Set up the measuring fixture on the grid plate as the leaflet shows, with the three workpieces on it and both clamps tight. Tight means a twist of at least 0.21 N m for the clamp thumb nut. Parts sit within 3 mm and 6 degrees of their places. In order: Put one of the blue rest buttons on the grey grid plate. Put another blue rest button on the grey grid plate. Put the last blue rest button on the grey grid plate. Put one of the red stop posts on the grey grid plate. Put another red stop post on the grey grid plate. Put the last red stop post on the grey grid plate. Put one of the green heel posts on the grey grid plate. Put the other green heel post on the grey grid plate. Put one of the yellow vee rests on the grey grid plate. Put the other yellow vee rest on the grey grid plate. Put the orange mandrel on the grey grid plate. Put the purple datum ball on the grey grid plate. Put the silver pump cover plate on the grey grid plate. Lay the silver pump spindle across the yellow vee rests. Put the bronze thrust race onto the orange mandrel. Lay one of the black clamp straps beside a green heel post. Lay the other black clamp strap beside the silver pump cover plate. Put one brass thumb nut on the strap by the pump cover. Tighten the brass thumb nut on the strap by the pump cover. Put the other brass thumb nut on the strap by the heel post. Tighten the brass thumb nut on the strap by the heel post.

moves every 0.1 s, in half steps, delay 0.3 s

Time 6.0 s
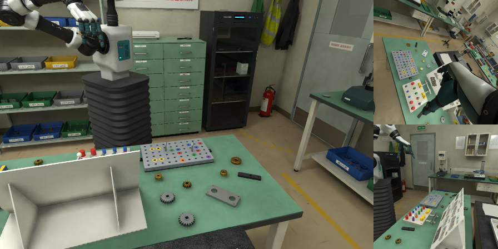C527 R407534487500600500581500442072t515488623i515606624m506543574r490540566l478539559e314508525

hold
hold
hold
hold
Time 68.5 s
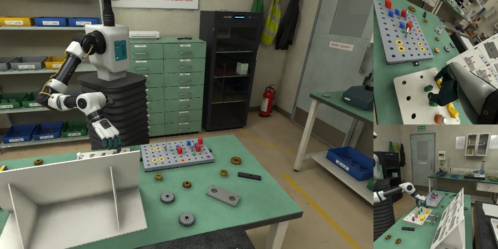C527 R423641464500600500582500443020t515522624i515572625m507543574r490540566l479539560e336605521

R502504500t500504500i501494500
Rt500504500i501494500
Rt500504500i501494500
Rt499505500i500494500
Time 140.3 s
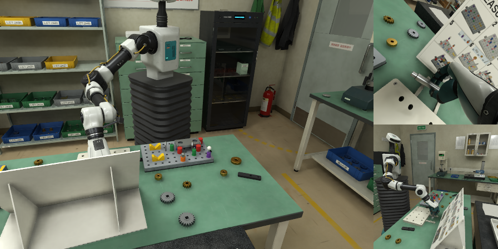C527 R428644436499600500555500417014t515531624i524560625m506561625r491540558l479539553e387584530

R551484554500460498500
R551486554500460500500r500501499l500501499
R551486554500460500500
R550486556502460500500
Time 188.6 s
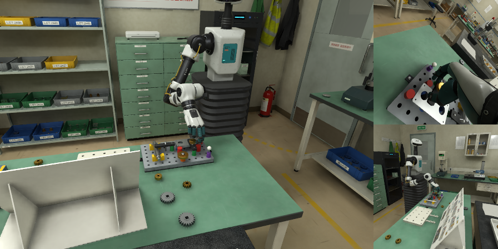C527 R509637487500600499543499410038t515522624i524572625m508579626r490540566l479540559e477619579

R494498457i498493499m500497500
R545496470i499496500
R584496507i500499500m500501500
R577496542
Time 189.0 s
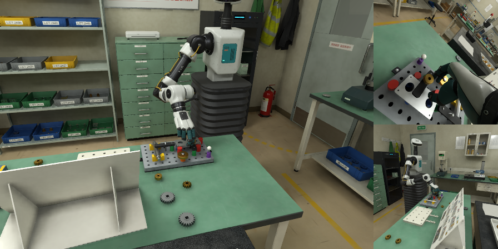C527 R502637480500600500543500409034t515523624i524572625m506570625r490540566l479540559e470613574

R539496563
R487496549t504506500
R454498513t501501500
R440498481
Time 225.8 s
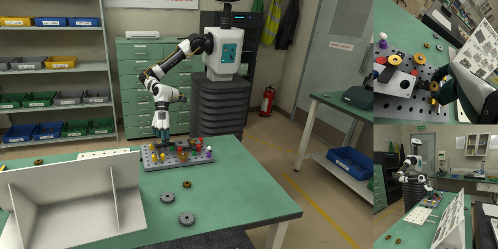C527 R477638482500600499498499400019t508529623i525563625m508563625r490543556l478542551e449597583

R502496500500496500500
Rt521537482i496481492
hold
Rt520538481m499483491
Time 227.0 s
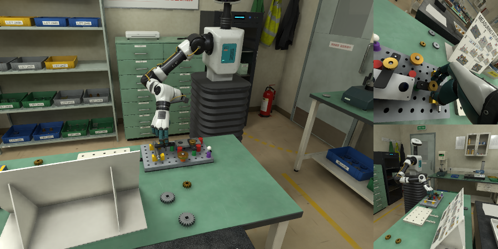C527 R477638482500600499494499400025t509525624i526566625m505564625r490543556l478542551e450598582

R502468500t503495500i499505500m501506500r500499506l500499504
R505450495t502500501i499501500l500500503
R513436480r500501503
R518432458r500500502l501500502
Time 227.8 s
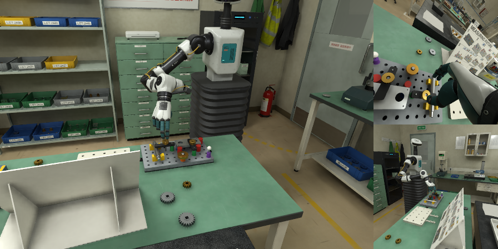C527 R479623474500600499494499400051t515514625i524579625m507579625r490541565l479540558e456599571

R431484486
R449490500
R475494504
hold
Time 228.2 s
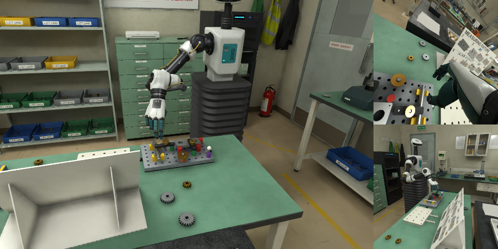C527 R470617464500600500494500400050t515514625i524579625m507579625r490541566l478539559e457596564

hold
hold
hold
R500498502
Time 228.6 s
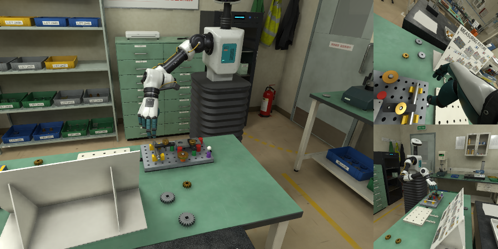C527 R467617465500600500494500400050t515514625i524579625m507579625r490541566l478539559e454593565

hold
hold
hold
hold
hold
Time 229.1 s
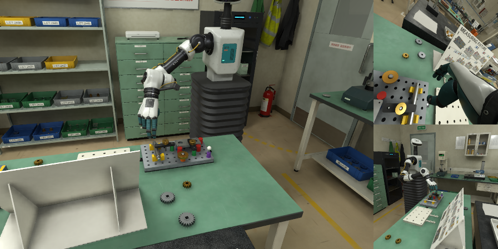C527 R466617465500600500494500400050t515514625i524579625m507579625r490541566l478539559e454593565

hold
hold
hold
hold
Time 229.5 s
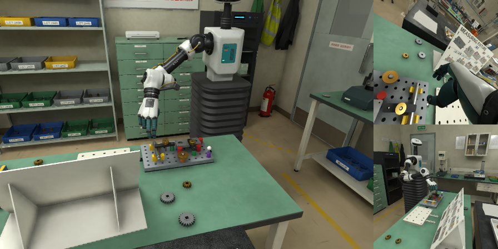C527 R467617465500600500494500400050t515514625i524579625m507579625r490541566l478539559e454593565

hold
hold
hold
hold
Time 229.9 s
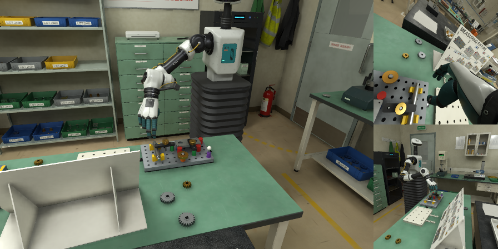C527 R466617465500600500494500400050t515514625i524579625m507579625r490541566l478539559e454593565

done
